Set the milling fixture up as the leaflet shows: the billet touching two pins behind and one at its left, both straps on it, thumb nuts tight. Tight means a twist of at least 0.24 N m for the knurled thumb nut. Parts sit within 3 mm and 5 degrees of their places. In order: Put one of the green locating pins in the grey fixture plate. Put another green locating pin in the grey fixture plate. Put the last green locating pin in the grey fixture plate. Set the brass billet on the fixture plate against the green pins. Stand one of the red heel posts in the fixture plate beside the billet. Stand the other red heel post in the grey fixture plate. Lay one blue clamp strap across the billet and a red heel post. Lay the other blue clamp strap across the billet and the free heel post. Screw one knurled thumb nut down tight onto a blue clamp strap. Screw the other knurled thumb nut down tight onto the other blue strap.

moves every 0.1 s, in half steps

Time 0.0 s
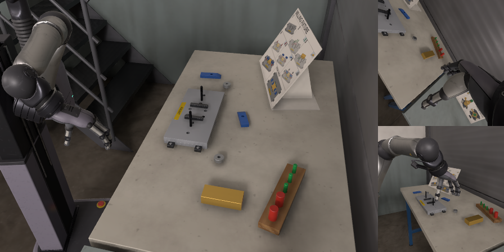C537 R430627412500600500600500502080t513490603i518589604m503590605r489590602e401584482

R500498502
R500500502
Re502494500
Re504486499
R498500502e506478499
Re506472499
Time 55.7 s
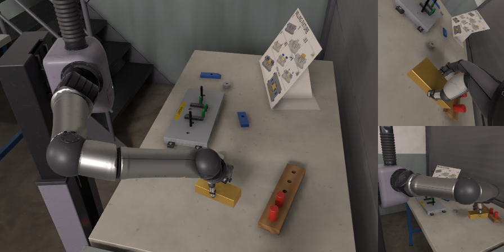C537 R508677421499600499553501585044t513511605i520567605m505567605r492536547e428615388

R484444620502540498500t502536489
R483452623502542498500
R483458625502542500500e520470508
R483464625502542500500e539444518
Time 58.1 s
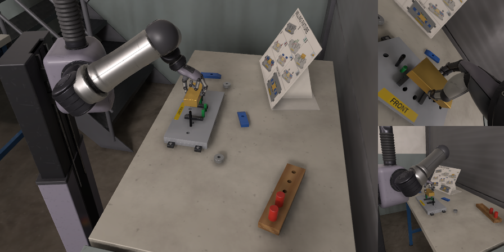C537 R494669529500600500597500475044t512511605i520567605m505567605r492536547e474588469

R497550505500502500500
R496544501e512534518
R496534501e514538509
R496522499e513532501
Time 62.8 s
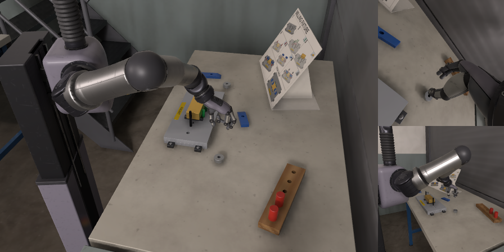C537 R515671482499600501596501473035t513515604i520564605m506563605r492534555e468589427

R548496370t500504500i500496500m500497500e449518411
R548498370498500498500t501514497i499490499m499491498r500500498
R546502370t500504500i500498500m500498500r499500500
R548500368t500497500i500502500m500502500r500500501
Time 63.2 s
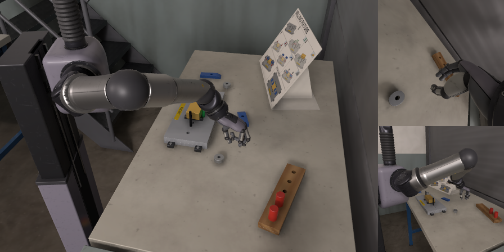C537 R525671456499600500596501474022t513524603i519558605m505558604r491534554e459592412

R548502368
R548502368e463530455
R548504370500500500500e469532462
R548508370
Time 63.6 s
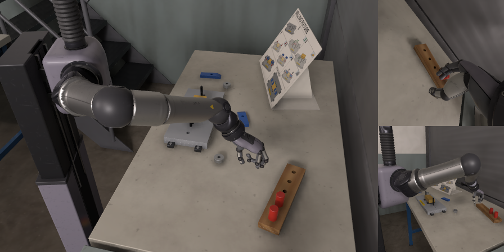C537 R534672433499600500596501474032t513517604i520562605m505562605r492534556e453597404

R548510370
R545512375
R541512384
R534514406
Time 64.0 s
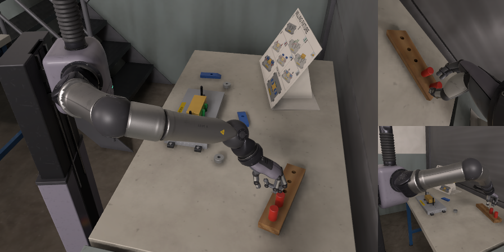C537 R542674412499600500596501474032t513517604i520562605m505562605r492534556e452601402

R527514428
R516518455
R509520475
R504516489
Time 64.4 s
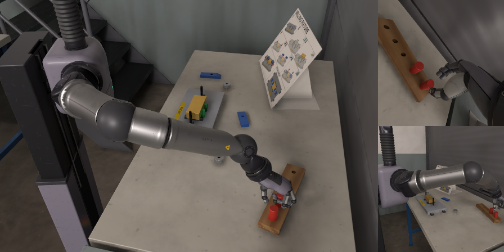C537 R545677404499600500596501474032t513517604i520562605m505562605r492534556e454605402

hold
hold
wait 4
R499498504
R499498506
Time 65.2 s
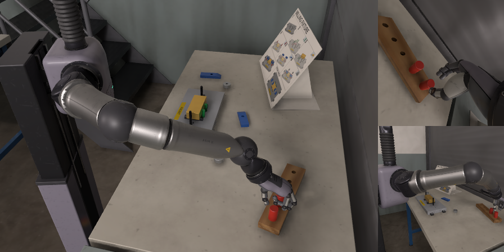C537 R546678404499600500596501474032t513517604i520562605m505562605r492534556e454605402

hold
hold
hold
R497508503500498498500
R493518504
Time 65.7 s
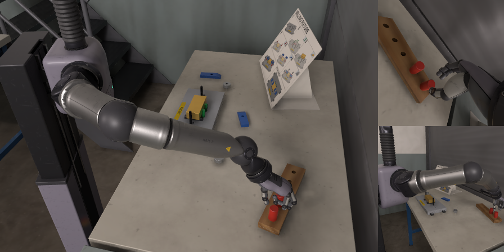C537 R546678404499600500596501474032t513517604i520562605m505562605r492534556e454605402

R492528502
R494530501e502514498
R497530503e503520497
R498524502500498500500t500503500i500496500m500496500e504516499
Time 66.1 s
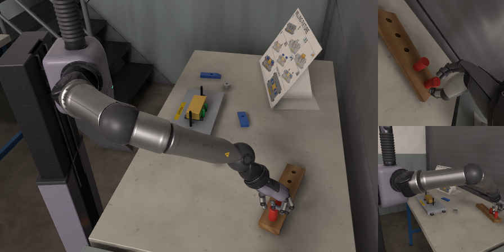C537 R545684404500600500597500475032t513517604i520562605m505562605r492534556e455607402

R498516502t500504500
R498506502500500500500i500495500m500496500
R498500502500502500500t500503500i500495500m500496500
Rt500503500i500496500m500496500
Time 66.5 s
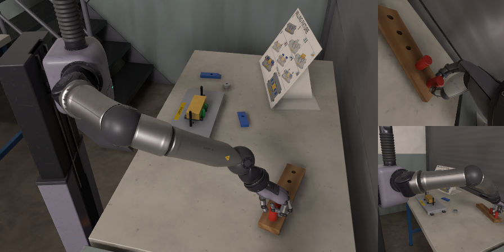C537 R545686404500600500597500475023t513521604i520557605m505557605r492534556e455608402

Ri500495500m500496500
Rt500503500i500501500m500496500
Rt500499500i500499500m500500501
Rt500509498i499495498m500496498r500500499
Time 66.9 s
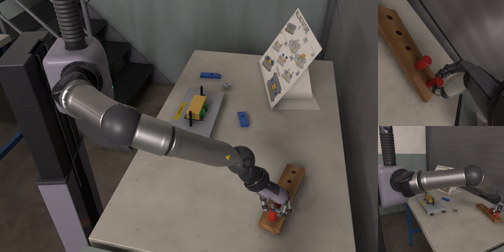C537 R545686404500600500597500474020t513522604i520555605m505555606r492534556e456608402

R497488503t501519494i499489497m499491496r500500497
R497472503
R497456503t502519494i499490497m500491496
R495450507i498489497m500490496r500500498
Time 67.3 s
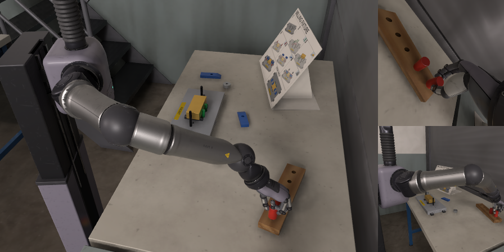C537 R545683404500600500597500474017t513524604i520553605m505554605r492534553e454607402

R485452524t502520493i498488496m500489496r500500498
R472456549t503523491i498487496m499488495r500500498
R456462576t503526489i498486495m499487494r500500498
R444470597r500500498e468478487
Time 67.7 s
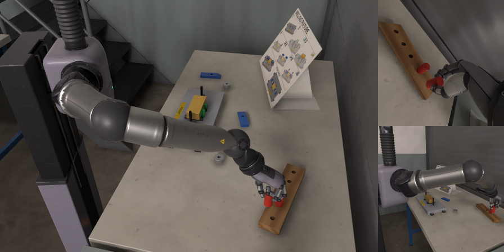C537 R541676411500600500597500474016t513525604i520553605m504553605r492534551e451602400

R435476609t503525490r500500498
R434480614m501487494r500501498
R432484616
R432488616500500500500
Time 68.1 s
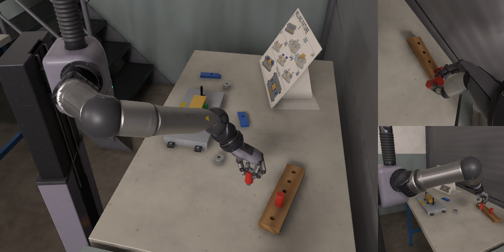C537 R530672429500600500597500474015t513525604i521552605m505553605r492535548e447599399

R430490616
R432492616r500501499e519482520
R430496616e529482528
R432498618
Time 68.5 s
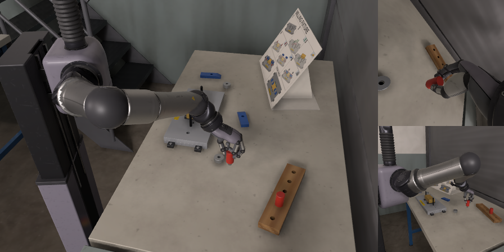C537 R518671449501600500597499474015t513525604i521552605m505553605r492536547e450596403

R433498618
R433500618
R430502616
R430504616
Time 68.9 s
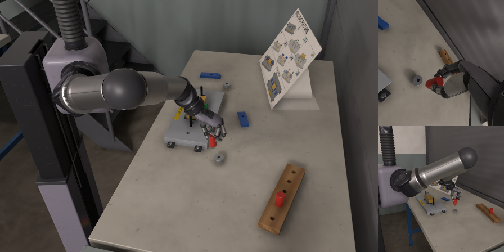C537 R508671466500600500597500474015t513525604i521552605m505553605r492536547e459591413

R430508616e564488592
R432510616e564496602
R435514609e559502606
R441516600e549504606
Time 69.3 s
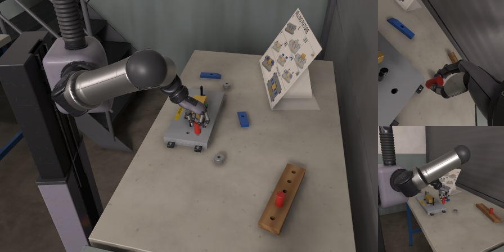C537 R495673488500600500597499474015t513525604i521552605m505553605r492536547e469589430

R451518583e539512590
R465520561
R478522538
R488524517
